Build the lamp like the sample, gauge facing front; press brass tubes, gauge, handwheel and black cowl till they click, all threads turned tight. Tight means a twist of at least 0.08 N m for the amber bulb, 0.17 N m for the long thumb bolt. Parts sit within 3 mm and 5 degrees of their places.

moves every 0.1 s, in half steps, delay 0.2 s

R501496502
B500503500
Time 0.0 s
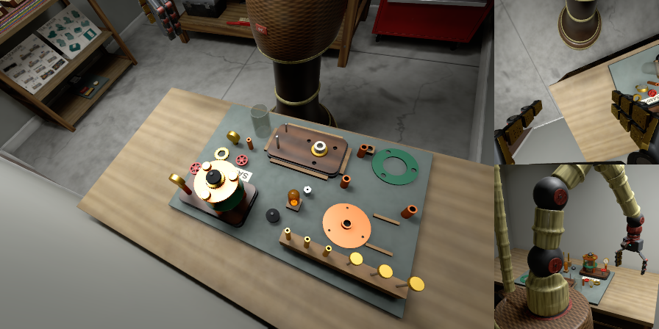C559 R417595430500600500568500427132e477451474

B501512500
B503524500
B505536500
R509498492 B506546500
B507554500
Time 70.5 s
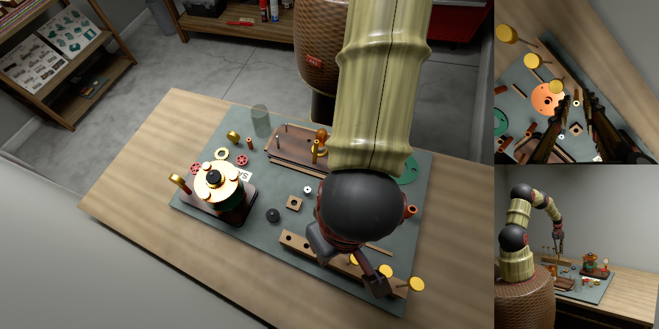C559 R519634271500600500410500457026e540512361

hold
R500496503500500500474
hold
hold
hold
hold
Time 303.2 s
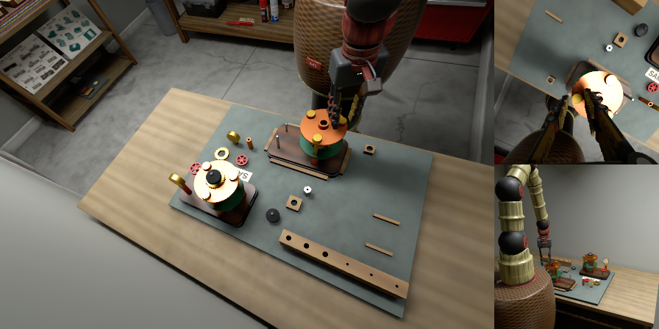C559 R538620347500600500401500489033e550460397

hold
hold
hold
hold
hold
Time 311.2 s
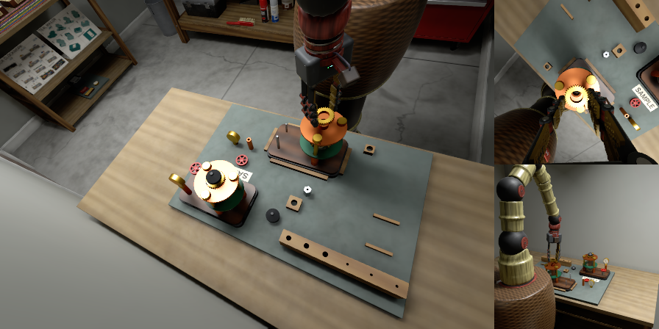C559 R526614346509600504409510459046e541458398

hold
hold
hold
R497500503
R497506503
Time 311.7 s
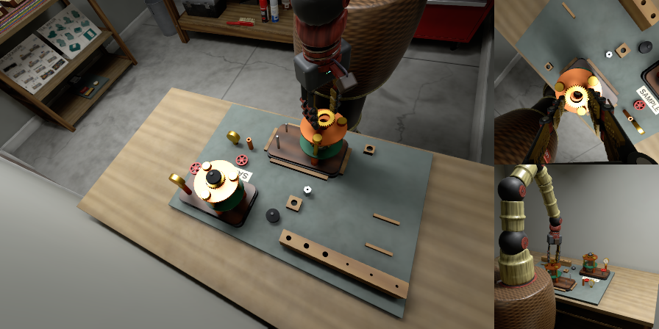C559 R526616347511599505409512459046e540460397

R498508504
R500506503
R500502503
R501502504
R503500503
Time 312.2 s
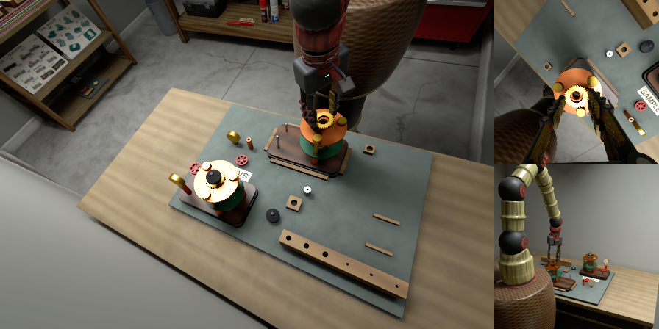C559 R525618347511599505409512459046e539461396

R503500503
R503498503
R501500504
R503500503495500507500
R503500503493500514500
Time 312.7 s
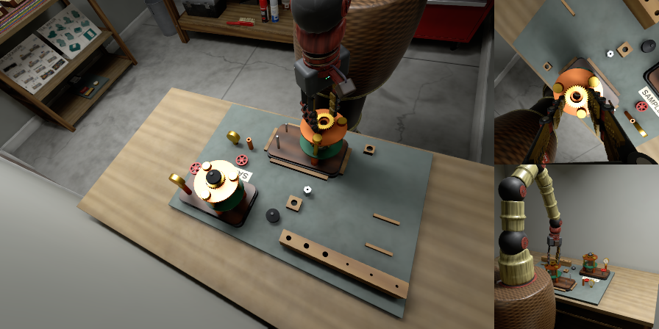C559 R526619347510599505409512459046e539462395

R504498505
hold
hold
R500504503498500504500
R501510504495500509500
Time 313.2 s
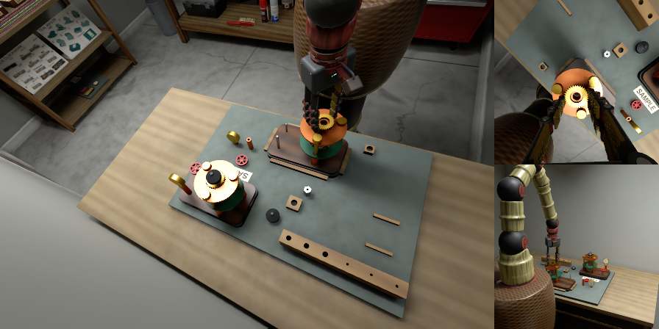C559 R526620347504600502409504459046e542461396

R503508503
R501504504
hold
hold
hold
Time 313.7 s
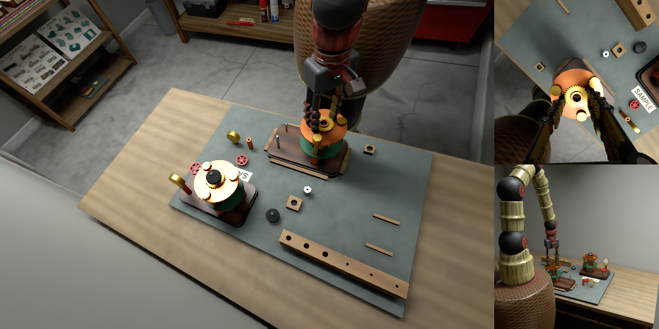C559 R526622347500600500409500459046e543461395

R500498503500500500510
R500498503500500500505
hold
hold
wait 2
R500482503
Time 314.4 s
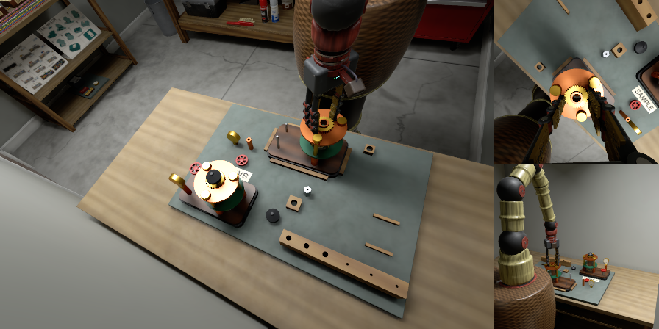C559 R526623347500600500409500459050e543462395

R500454503
R488438505498494501500
R469440510500484500500
R452462514502476499500
R439490511500470500500
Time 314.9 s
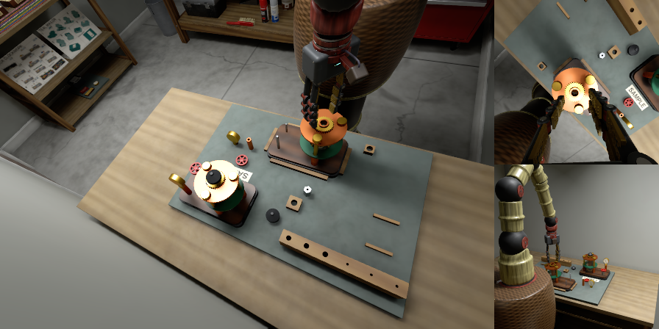C559 R524614347500600499410499456051e544457401

R436518514500464500500
R439528514501464502500
R442530514501464502500
R443528516500464500500
R443528516498464501500
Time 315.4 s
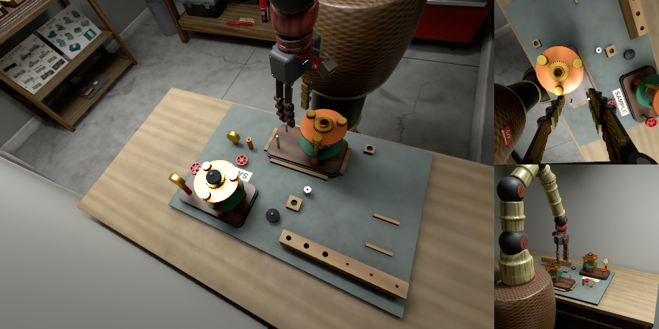C559 R508615350500600500427500431051e536458402

R440530516498464501500
R442530514500464503500
R442530514500464503500
R442530514498464501500
R443532516500464500500
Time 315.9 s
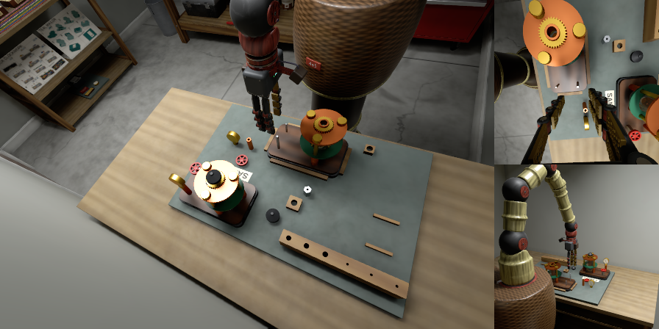C559 R493624354500600500454500411051e525465398

R443534513501464502500
R446536513500464503500
R455540511498468501500
R466544510498476501500
R481540508500486503500
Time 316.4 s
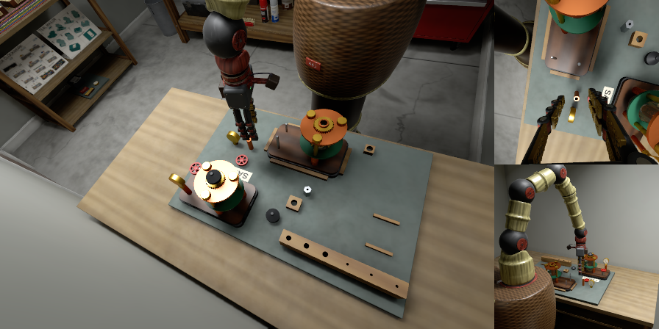C559 R477634356501600500486500401051e513473396

R494530505501494502500
R498514501
R501504502498500501500
hold
hold
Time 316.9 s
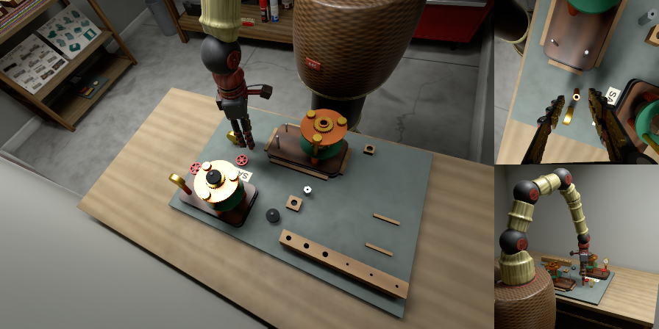C559 R474643357500600501495501400051e507481393

hold
R500498503500500500479
hold
hold
hold
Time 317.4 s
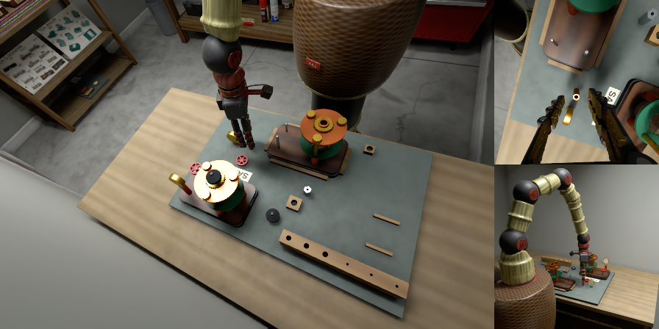C559 R474643357500600500495500400051e507481393

hold
hold
hold
hold
hold
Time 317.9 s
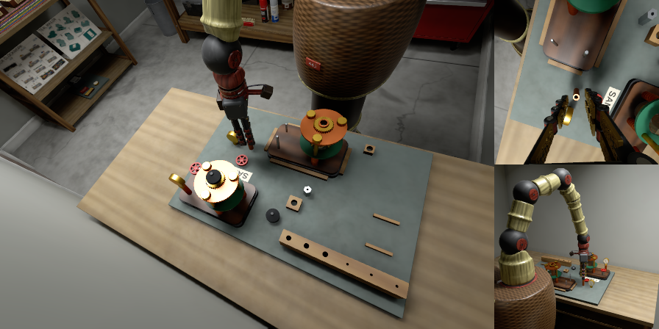C559 R474643357500600500495500400031e507481393

hold
R500506503
R500526503
R500538503
R500534503
R500520503
R501508504
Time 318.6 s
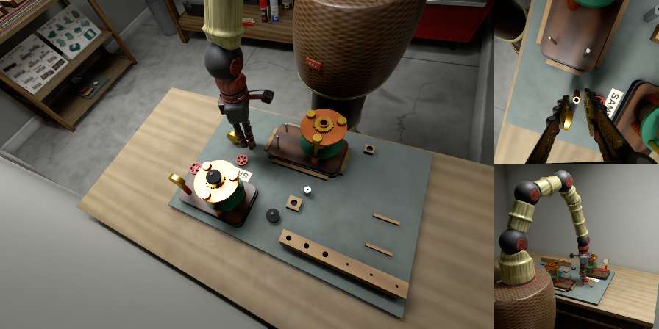C559 R474648357500600500495500400030e505485391

hold
hold
R500496503500500500478
hold
hold
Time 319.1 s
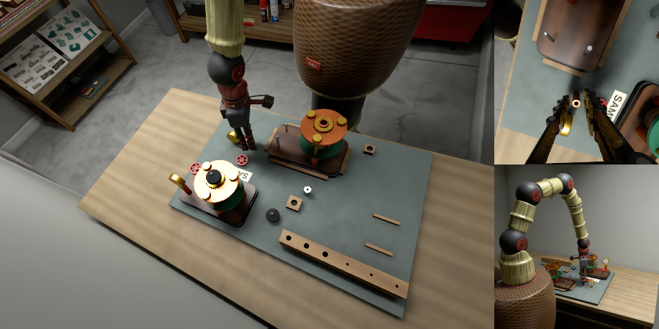C559 R474651357500600500495500400030e504487390

hold
hold
hold
hold
hold
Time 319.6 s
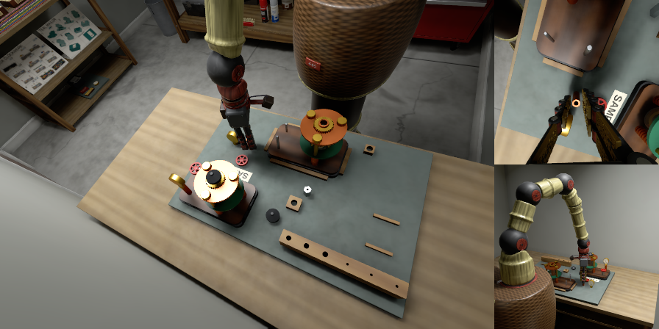C559 R474651357500600500495500400021e504487390

hold
hold
R500482503499500498504
R501456502
R506440501500494500500
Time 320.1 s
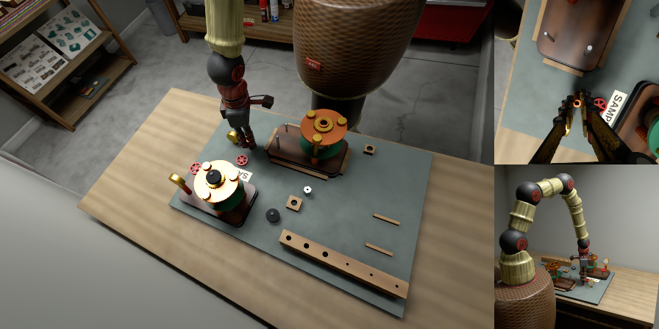C559 R474651357500600500495500400013e504487390

R511444501500482500500
R516456500500472500500
R516464497500466500500
R516470497500464500500
R517472499500464500500
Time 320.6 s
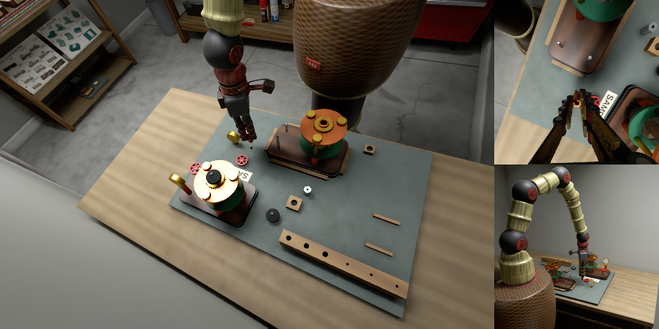C559 R476639357500600500507500400013e510478394

R520474499500466500500
R522474498499466498500
R524478498500464497500
R525478495500464500500
R525478495500464500500
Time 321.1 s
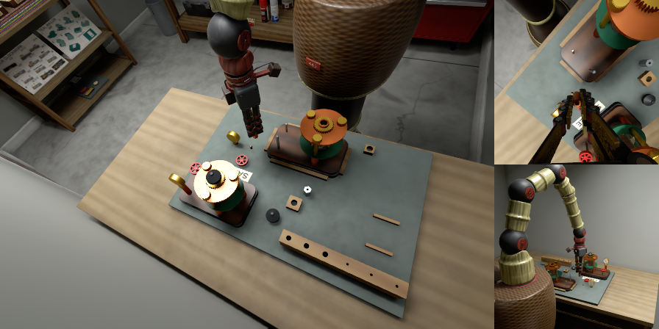C559 R481633356500600500539500408013e515473396

R526480497500464500500
R526480497500464500500
R526480497500466500500
R525480495499466498500
R526480497499464498500
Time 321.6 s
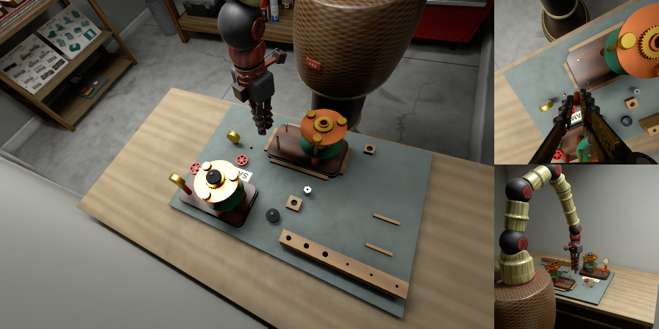C559 R487628354499600500567500426013e520469396

R527482495500464500500
R527484495500466500500
R523492496502474499500
R514506501
R504510502499496498500
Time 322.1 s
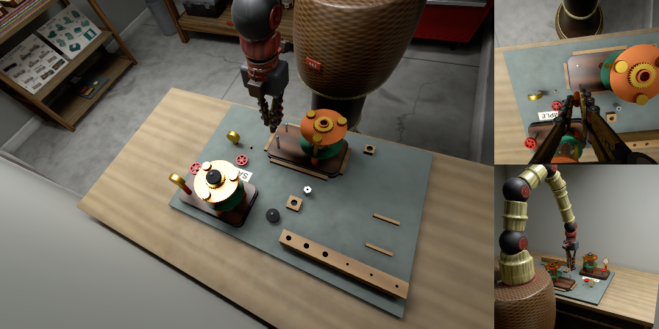C559 R495624352499600500588500452013e526465397

R500504503
hold
R501496504
hold
hold
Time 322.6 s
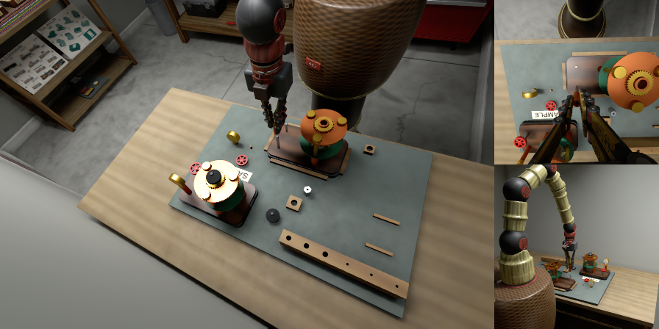C559 R496626351500600500590499457013e526466396

R500504500
R498512501497500500500
R500514503
R500508503
R500504503
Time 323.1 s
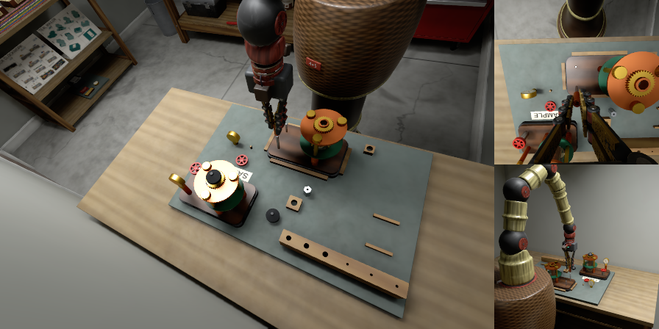C559 R496627351500600499590499457013e525467395

R500502503
R500502503
R501502502
R501504502
R500504503
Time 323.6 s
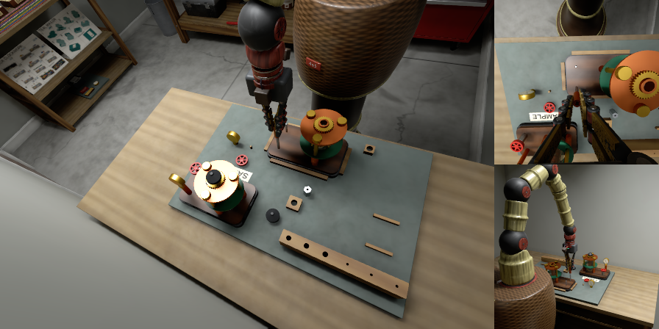C559 R496629351500600499590499457013e524469394

hold
hold
hold
hold
R500510503
R500526503
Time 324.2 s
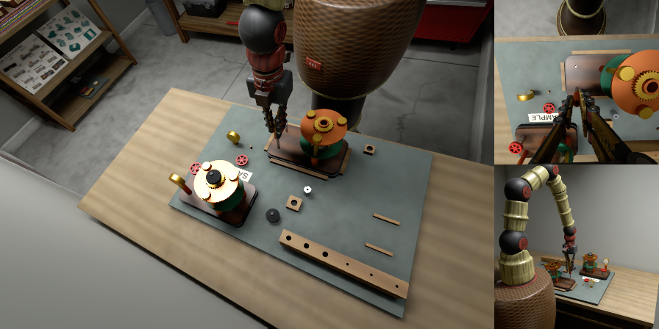C559 R496631351500600499590499457013e524469394

R500540503
R503546503
R503542503
R500532503
R500520503
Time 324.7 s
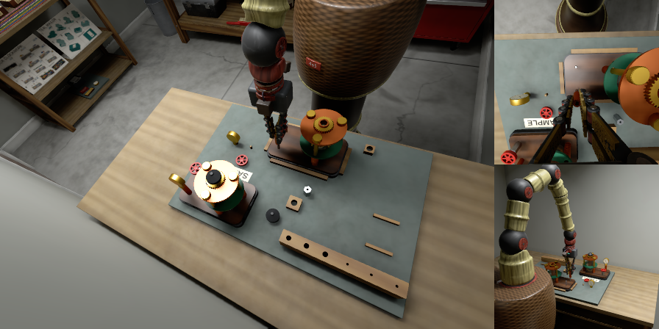C559 R496639351501600499590499457013e521475389

R500512503
R500504503
hold
hold
R500498503500500500511
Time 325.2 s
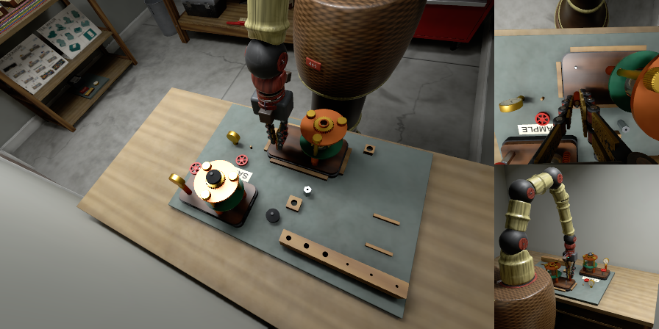C559 R496645351500600499590499457013e519480387

hold
hold
hold
hold
hold
R503484503
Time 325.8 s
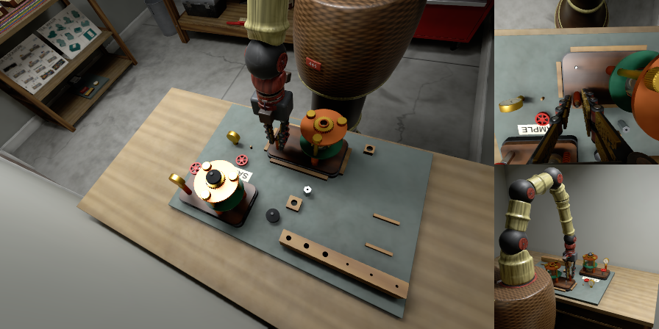C559 R496645351500600499590499457024e519480387

R503460503
R500440503
R500434503
R500450503
R498474501
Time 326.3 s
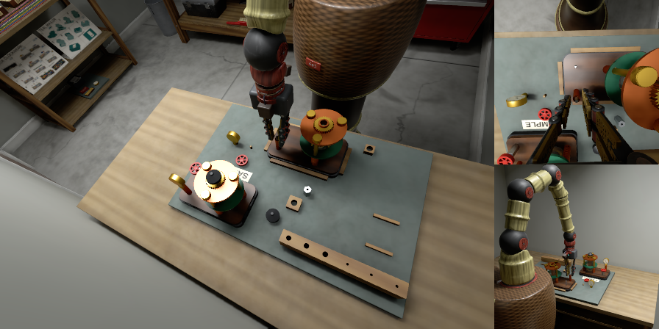C559 R496639351500600498590499457024e521475390

R500494503
hold
hold
hold
hold
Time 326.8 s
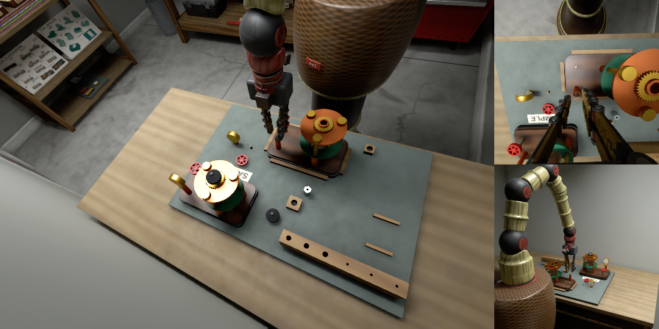C559 R496632351500600499590499457024e523471393

R502496506
hold
hold
hold
R476494512500502500536
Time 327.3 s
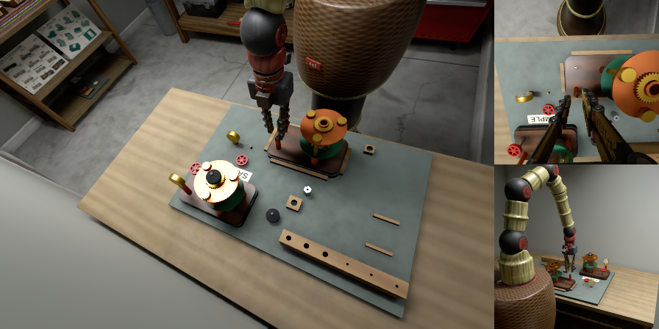C559 R497632352500600499590499457024e523470393

R450490521
R428492529
R416496533
R412500534501502502500
R412502534
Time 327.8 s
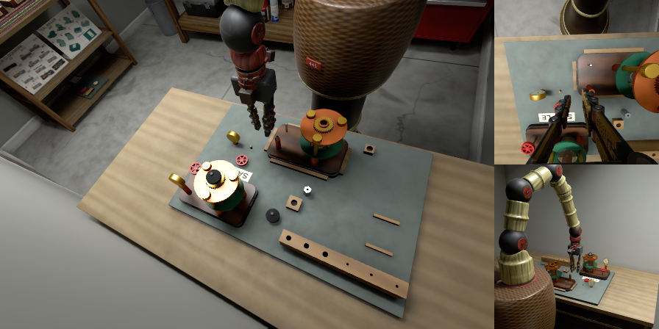C559 R485632356501600499590499456024e518471396

R419510531501502502500
R429516527501502502500
R450524521
R466528515
R484526508
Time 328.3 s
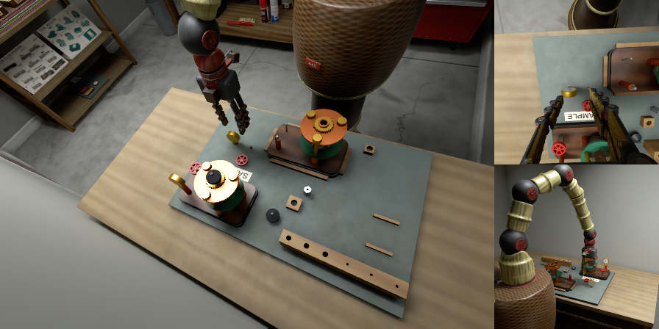C559 R464635363501600500589499455060e505476400

R495520504
R503510500
R504502502
hold
hold
